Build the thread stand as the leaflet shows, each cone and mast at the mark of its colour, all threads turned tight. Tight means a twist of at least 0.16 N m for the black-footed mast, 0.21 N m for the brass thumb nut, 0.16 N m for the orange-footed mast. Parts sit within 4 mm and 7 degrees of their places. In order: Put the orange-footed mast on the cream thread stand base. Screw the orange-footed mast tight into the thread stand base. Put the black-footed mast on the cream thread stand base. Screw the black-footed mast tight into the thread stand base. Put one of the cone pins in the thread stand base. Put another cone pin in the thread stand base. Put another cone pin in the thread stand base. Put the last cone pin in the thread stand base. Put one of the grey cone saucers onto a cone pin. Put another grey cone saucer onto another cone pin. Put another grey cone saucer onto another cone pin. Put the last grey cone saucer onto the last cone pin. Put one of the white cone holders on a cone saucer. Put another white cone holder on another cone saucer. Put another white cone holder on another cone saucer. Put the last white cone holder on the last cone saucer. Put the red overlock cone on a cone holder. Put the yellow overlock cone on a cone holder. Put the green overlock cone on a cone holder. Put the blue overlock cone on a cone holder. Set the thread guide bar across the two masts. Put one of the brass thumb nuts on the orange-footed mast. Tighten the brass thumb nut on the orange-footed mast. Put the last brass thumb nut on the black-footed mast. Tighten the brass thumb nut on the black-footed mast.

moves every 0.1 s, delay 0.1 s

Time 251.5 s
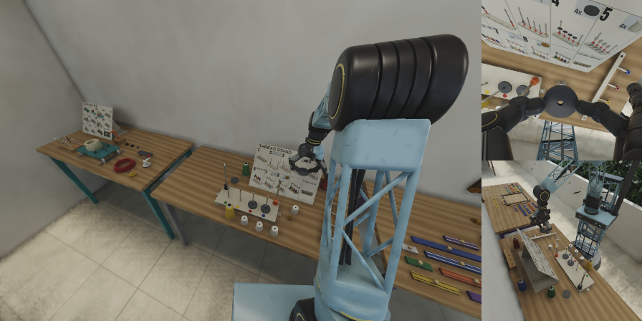C540 R582645404500600501599500487044t500463659i530610668m500531661r470610668e550516308

R442495497499473500500
R442495498499472501500
R442495500500472501500
R443496501500472501500
R445498501500473500500
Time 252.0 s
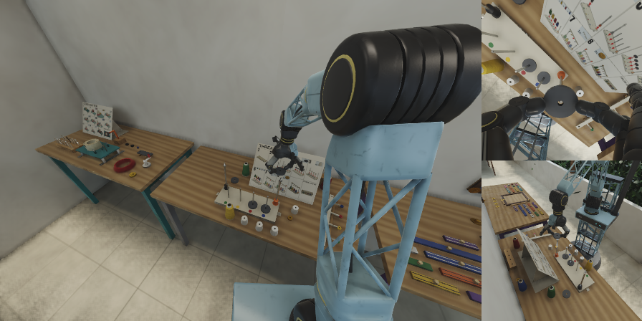C540 R550642402500600500592500539044t500463659i530610668m500531661r470610668e545514302

R450503501500473500500
R455509501500472501500
R460514500500473501500
R466520500500473501500
R471526500500472500500
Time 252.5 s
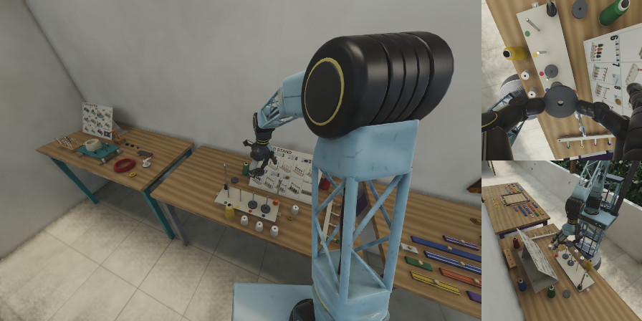C540 R524645403500600500560500580044t500463659i530610668m500531661r470610668e540515305

R477533501500472500500
R482538500500473501500
R489539500500476501500
R495536500500480501500
R497527500501486501500
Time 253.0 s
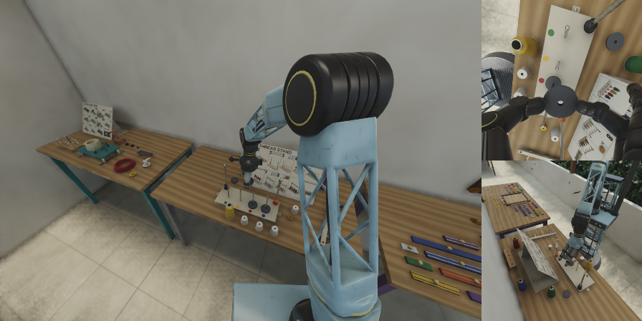C540 R512665403500600499509501600044t500463659i530610668m500531661r470610668e537523318

R499516500501492500500
R501507500501497500500
R501502500500499500500
hold
hold
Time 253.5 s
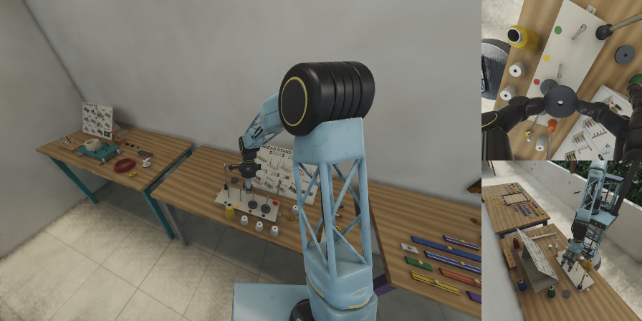C540 R512672403500600500498500600044t500463659i530610668m500531661r470610668e537524321

R493500499
R486501498
R480502498
R479502498
R484501498
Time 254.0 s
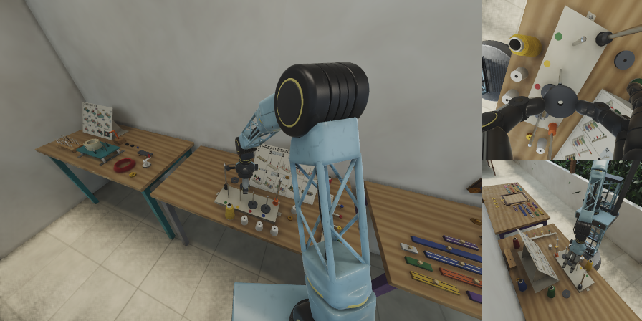C540 R506672403500600500498500600044t500463659i530610668m500531661r470610668e535525321

R490501499
R495503500
R498506500
R500507500
R501506500
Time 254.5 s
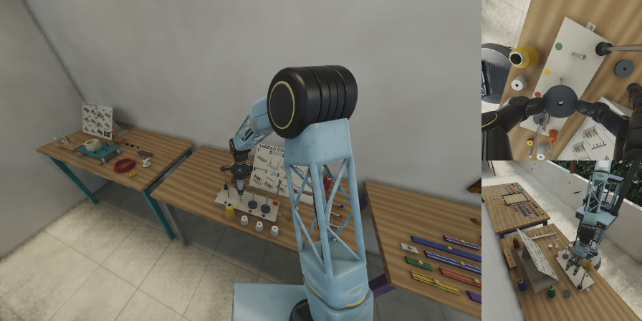C540 R501674402500600500498500600044t500463659i530610668m500531661r470610668e532526322

hold
R500501500
hold
hold
R500507500
R500516500
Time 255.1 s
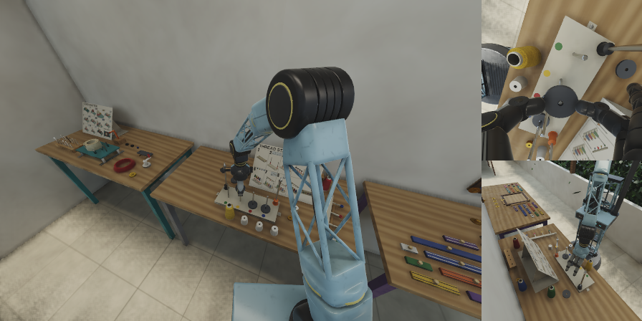C540 R501675402500600500498500600044t500463659i530610668m500531661r470610668e532527323

R500527500
R500535500
R500538500
R500537500
R501531500
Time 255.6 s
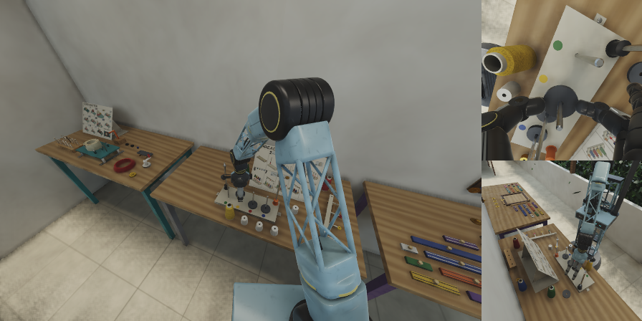C540 R501690402500600500498500600044t500463659i530610668m500531661r470610668e528533332

R501523500
R501515500
R500510500
R500505500
hold
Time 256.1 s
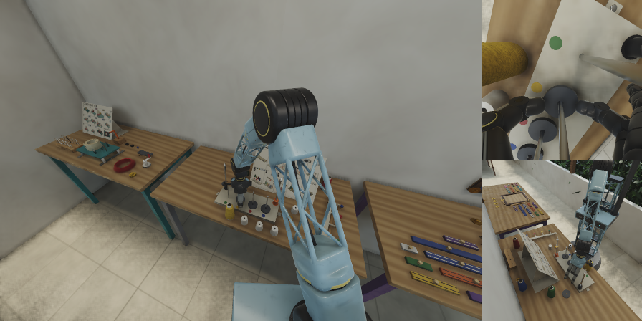C540 R501702402500600500498500600044t500463659i530610668m500531661r470610668e526539338

hold
Rm500498499
Rt500501500m500499500
Rt500500501m500501500
Rt500499500
Rt500499501m500502500
Rt500496506i500507496m500506504r500506496
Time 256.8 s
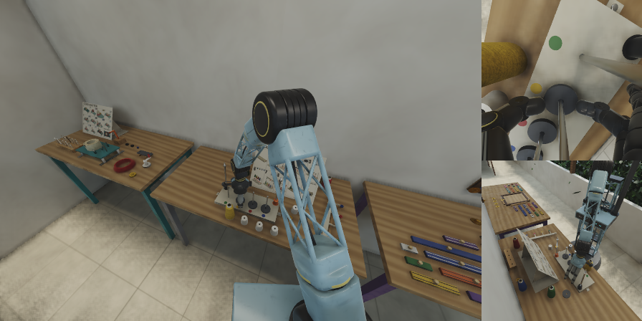C540 R501703402500600500498500600045t500463659i530610668m500531661r470610668e526540338

Rt500492511i500510493m500509508r500510493
Rt500495508i500511492r500511492
Rt500498503i500508494r500508494
Rt500500499r500504496
Rt500498500i500502498r500503497
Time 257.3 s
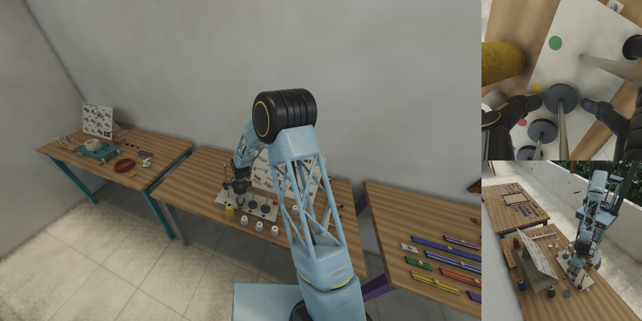C540 R501703402500600500498500600061t500457669i530622659m500541668r470622660e526540338

Rt500501498i500502498
R500499500t500501498i500503497
R500492499
R500482499
R500469500i500504496
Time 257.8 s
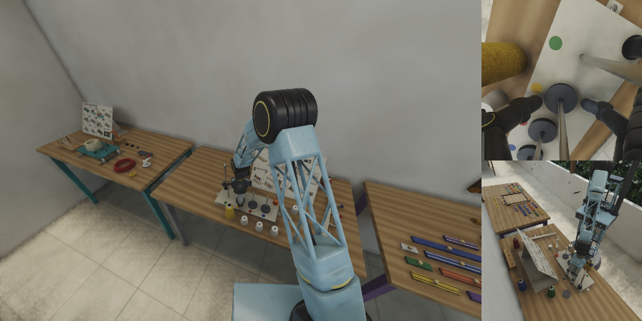C540 R501701402500600500498500600061t500457667i530622660m500541669r470624657e526539337

R501461500
R501457500
R500457500
R499456503500499500500
R498456507500497500500t500499502i500503497m500501502
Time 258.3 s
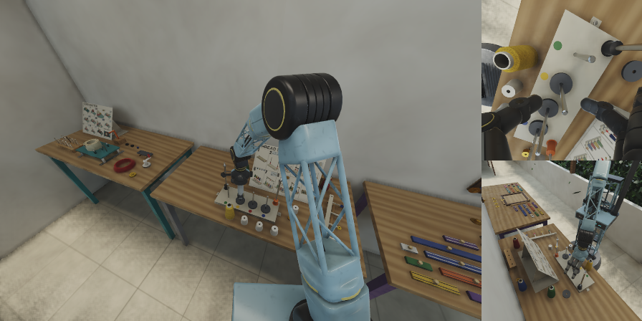C540 R501681402500600500498500600060t500457667i530622659m500541669r470624657e530529326

R497464516499496500500
R495475527499496500500i500504496
R492492540499496500500
R489503549500496500500i500503497
R489512554500496500500
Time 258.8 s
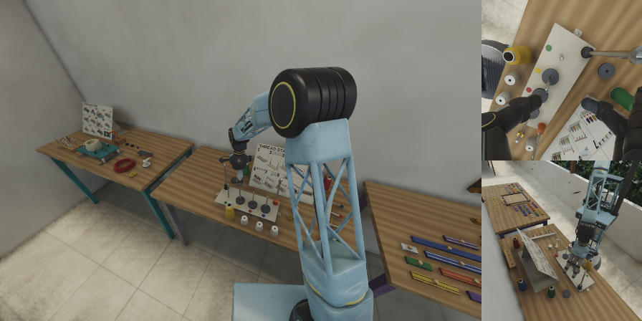C540 R499665414500600500492500600063t500456669i530621660m500542671r470624657e532528326

R489516555500496500500
R490523552501496500500
R490531548501496500500i500503497
R492540539501496500500
R494545530501496500500
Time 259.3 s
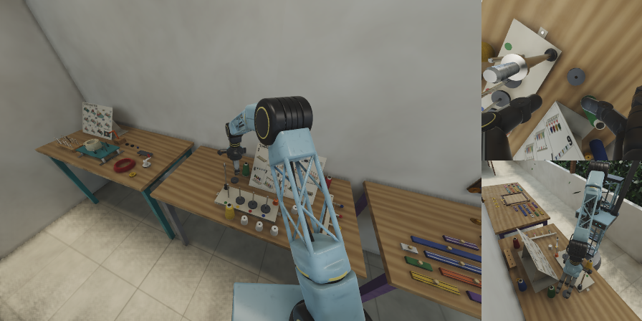C540 R493677444500600499483501599063t500456669i530620661m500542671r470624657e527553351

R496543518502496501500i500503497
R497537509502497501500
R499527503i500503497
R500517500501499500500i500506494
R500508499
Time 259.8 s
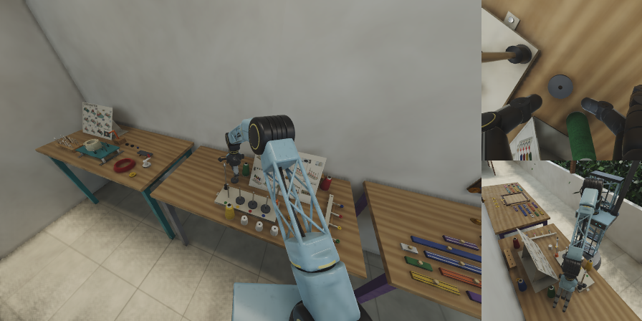C540 R491695451500600499478501598063t500456669i530618663m500542671r470624657e525564359

hold
hold
hold
R500508499
R500517499
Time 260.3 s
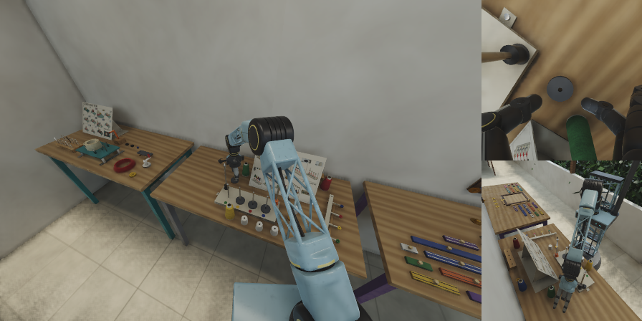C540 R491698451500600500478500598063t500456669i530619662m500542671r470624657e525565359

R500521499
R500519500
R500515499
R500510500t500502497m500498497
R500506500t500505492m500494492
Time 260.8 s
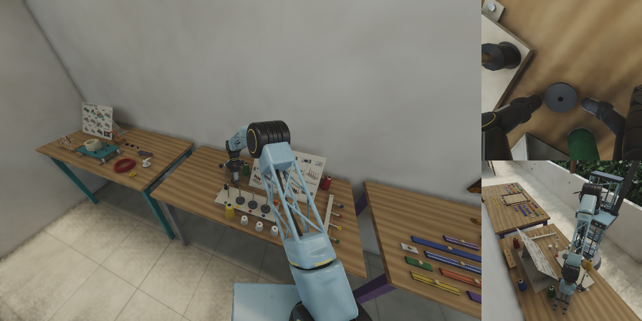C540 R491707450500600500478500597063t500456669i530619662m500542670r470624657e524570362

R500504500
R500504500m500495493
R500504500t500502497m500496496
R501504500t500501498m500496498
R501503500t500501498m500496499
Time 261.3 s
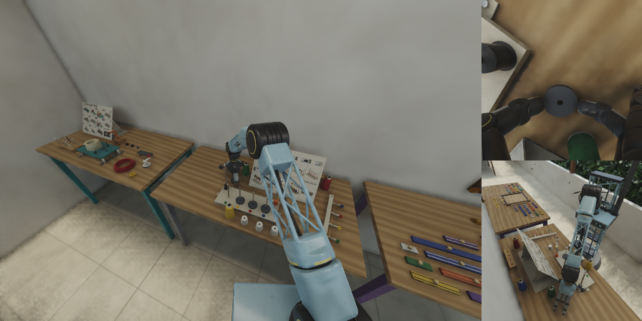C540 R491710450500600500478500597048t500463659i530619662m500533660r470624657e523571363

Rt500502499m500495500
Rt500503500m500499500
Rt500502502m500496499r500499501
Rt500503501i500504497m500495498r500496503
Rt500503500i500502498m500494498r500494505
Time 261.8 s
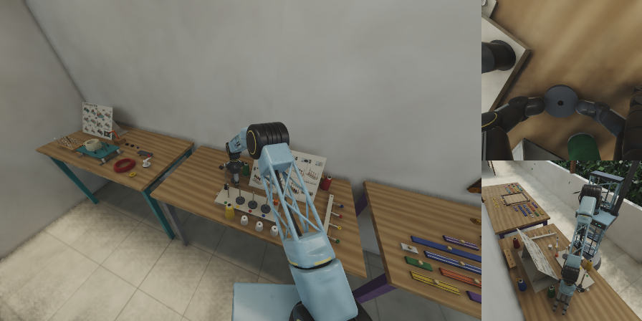C540 R491710450500600500478500597045t500463659i530619662m500531660r470624657e523572363

Rt500503499i500501499r500494505
Rr500495504
Ri500496503m500494498r500496503
R500500499t500504498i500495504m500493497r500496503
R500497499t500505498i500494505m500492497r500495504
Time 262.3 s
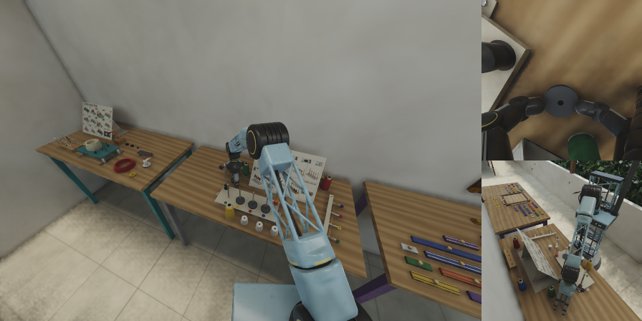C540 R491710450500600500478500598045t500463659i530617663m500531660r470616664e523572363

R500493500i500493505m500491497r500493505
R500488500i500493505r500492505
R500483500i500494504m500493498r500492505
R500468500t500504498i500493505m500494498r500492505
R500453500t500503498m500495498r500492504
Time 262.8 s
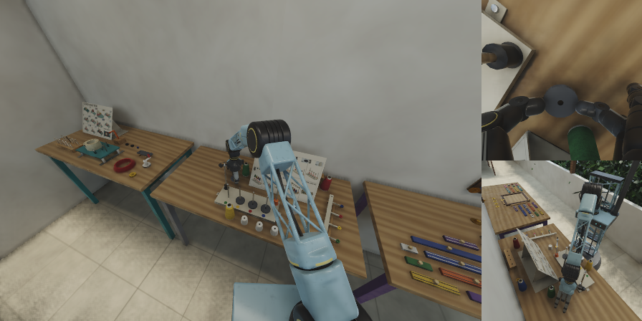C540 R491704450500600500478500597044t500463659i530609669m500531660r470606671e524569361

R501444497t500503499i500497501m500495499r500495502
R504444493500502500500i500503498m500496499r500499500
R509453483500512500500t500502499i500504497r500503498
R514464472499523500500i500501499r500505498
R517476460499528500500i500501499r500505497
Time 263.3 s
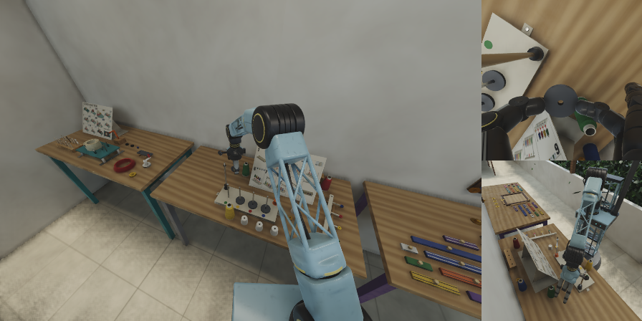C540 R494677445500600501490499599044t500463659i530608670m500531661r470601673e527552351

R518485451499529500500i500500499m500497499r500505498
R511490446499529500500r500504498
R500491446499529500500i500501499
R488492448499528500500r500501499
R480492451499526500500i500502499r500501499
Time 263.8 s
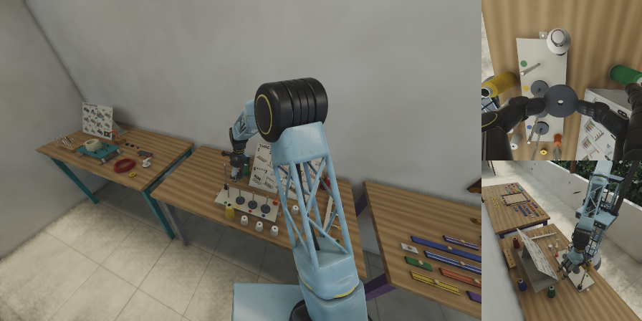C540 R498670418499600501543499590044t500463659i530608669m500531661r470608670e526533330

R480497461499522499500
R485503472498518499500r500502499
R491509485499513500500
R496511493499509500500
R499508498
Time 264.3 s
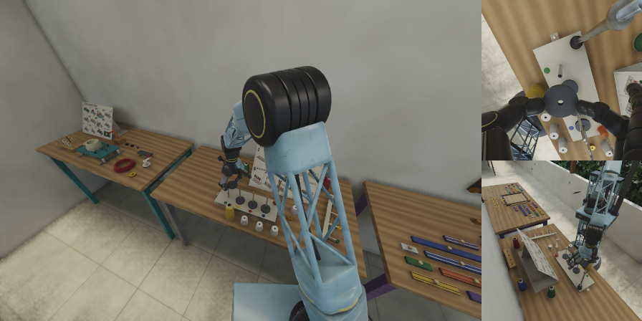C540 R490671402500600501572500569044t500463659i530609668m500531661r470610668e519527318

hold
hold
hold
R495500504
R490501509
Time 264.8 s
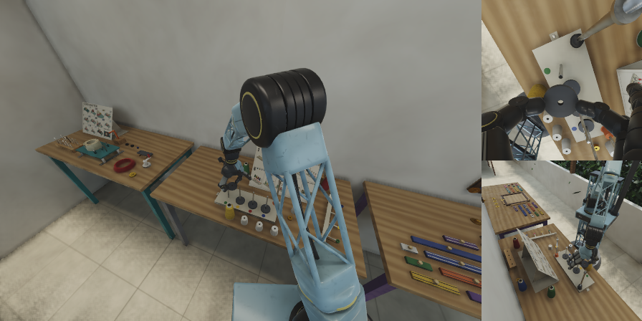C540 R490672403500600500573500569044t500463659i530609668m500531661r470610668e519527319

R487501513
R487501514
R489500511
R493501506
R497503502
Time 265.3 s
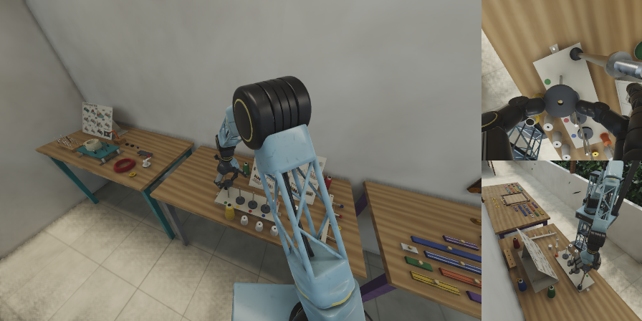C540 R484672409500600500573500569044t500463659i530609668m500531661r470610668e515532323

R500505501
R500507501
R500506500
R500504500
hold
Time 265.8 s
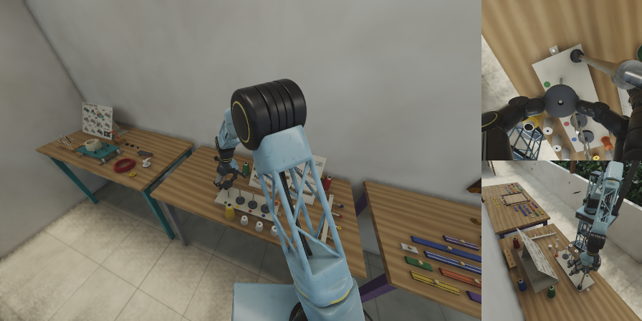C540 R483675409500600500573500569044t500463659i530609668m500531661r470610668e514533324

hold
hold
R500507500
R500516500
R500527500
R500535499
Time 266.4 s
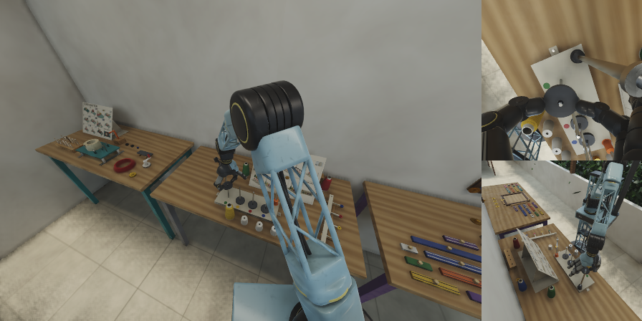C540 R483679409500600500573500569044t500463659i530609668m500531661r470610668e513534326

R500538500
R500537500
R500530500
R501523499
R501516500
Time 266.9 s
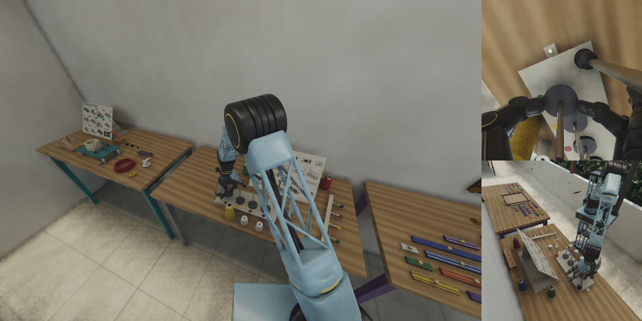C540 R483698409500600499573500569044t500463659i530609668m500531661r470610668e509543335

R500510500
hold
R500501500501501500500
hold
hold
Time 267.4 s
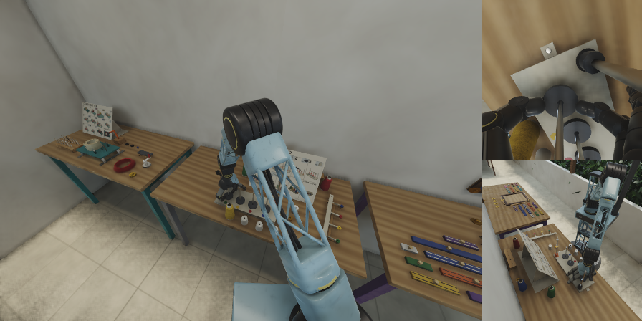C540 R483703409500600500573500568044t500463659i530609668m500531661r470610668e508546337

Ri500501500m500498499
Rt500501500i500501500m500499500
Rt500500501i500499500m500501500
Rt500499500
Rt500499501m500502500
Rt500496506i500507495m500506504r500506495
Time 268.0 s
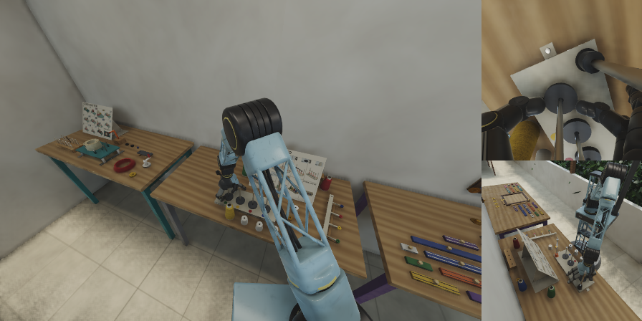C540 R483703409500600500573500568045t500463659i530609668m500532661r470610668e508546337

Rt500492511i500510494m500509508r500510492
Rt500495508i500509494r500511491
Rt500498503i500508493r500509493
Rt500499500i500506495
Rt500501498r500503498
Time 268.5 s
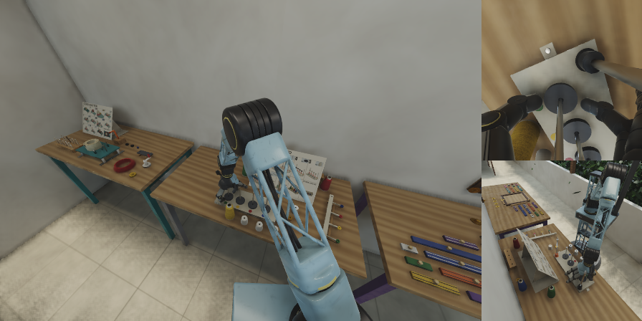C540 R483703409500600500573500568061t500457669i530620660m500541668r470623658e508546337

Ri500503498
R500498499
R500491499
R500481500
R501465500
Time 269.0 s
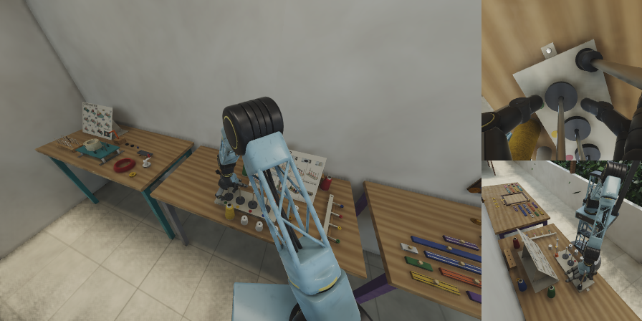C540 R483700409500600500573500568060t500458667i530625657m500541669r470625657e508545336

R500452500
R500452499
R500460500
R501473501
R501483500
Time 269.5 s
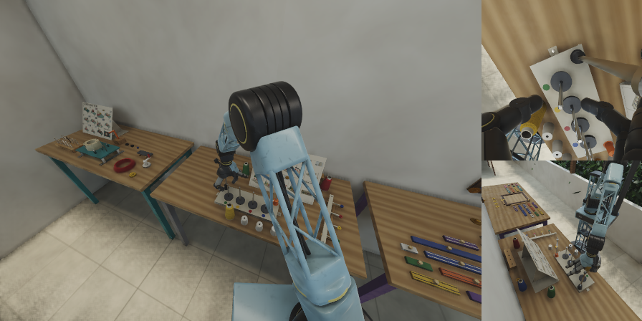C540 R483678409500600501573499568060t500458667i530625657m500541669r470624657e513534326

R500493500
hold
hold
hold
Rt500499501m500500501
Rt500492505i500495504m500506505r500496504
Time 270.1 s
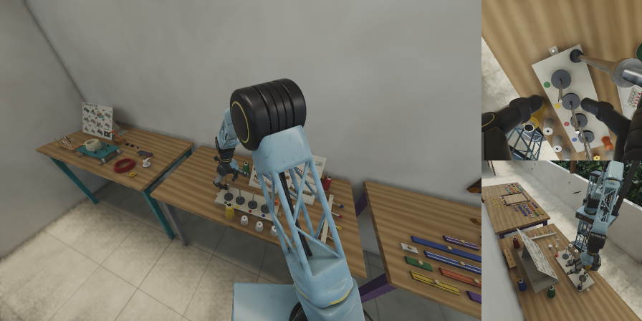C540 R483675409500600500573500568060t500458667i530625657m500541669r470624657e514533324

Rt500476511i500485511m500522510r500485511
Rt500465511i500480514m500535509r500478515
Rt500459504i500476513m500535505r500473516
Ri500487507m500528500r500479511
hold
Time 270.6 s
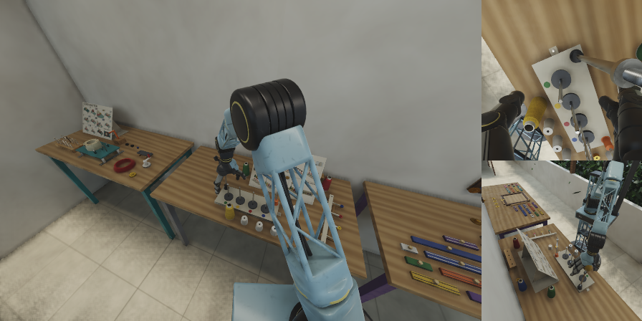C540 R483675409500600500573500568148t500413677i530595677m500584679r470596676e514533324

Rt500494499i500496501
hold
R501498499t500501499i500495500m500498499r500498500
R502492498500501500500t500505500i500494500m500495500r500495500
R506486495500502500500t500508500i500492500m500492500r500492500
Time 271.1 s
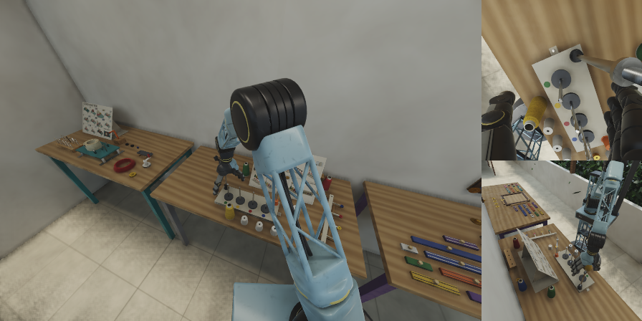C540 R484674409500600500573500568152t500409676i530589678m500589678r470589678e514532324

R516485486500504500500t500509500i500491500m500491500r500490500
R527488477500505500500t500510500i500490500m500490500r500490500
R537491468500506500500t500509499i500490499m500490499r500490499
R543493463499507500500t500507499i500489499m500490499r500490499
R547493460499508500500t500506500i500489500m500490500r500490500
